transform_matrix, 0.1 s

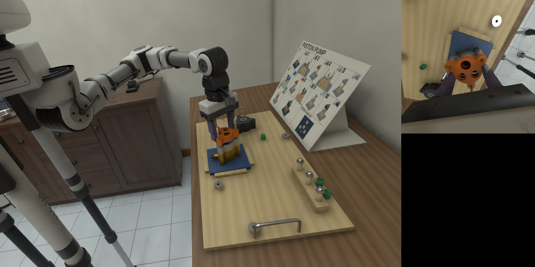R 637 -114 126, 0 0 -100, -99 -15 0, 59. Base. Camera 377 -665 504, 27 81 -52, 90 -41 -17
matrix: 0.150 -0.989 0.002 0.637 -0.989 -0.150 -0.002 -0.114 0.002 -0.002 -1.000 0.126; gripper: 0.059
base: 0.000 0.000 0.000

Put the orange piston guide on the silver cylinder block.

matrix: 0.150 -0.989 0.002 0.637 -0.989 -0.150 -0.002 -0.114 0.002 -0.002 -1.000 0.121; gripper: 0.049
